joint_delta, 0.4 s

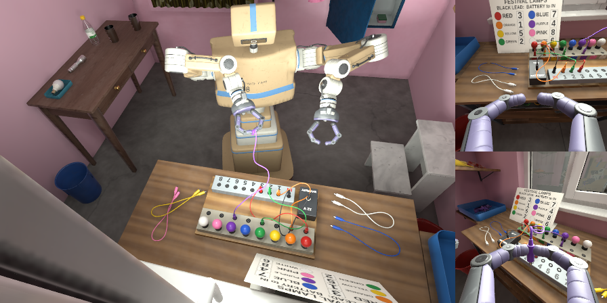R joints 141 13 -100 115 -68 -32 -90, 523 -39 270, 90 28 -33, 29 -96 -2, 5, tips 0 -11 130, 0 10 131. L joints 139 47 -113 122 -53 -20 -122, 542 226 186, 80 -22 -55, -26 -96 0, 16, tips 0 17 130, 0 -16 130. Torso joints 305. Base. Camera 1188 -76 1048, -60 -7 -80, 3 99 -10

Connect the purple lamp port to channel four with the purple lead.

R458490483406564482398495t500508496i500485490 L500500500499500500500500t500500500i500500500
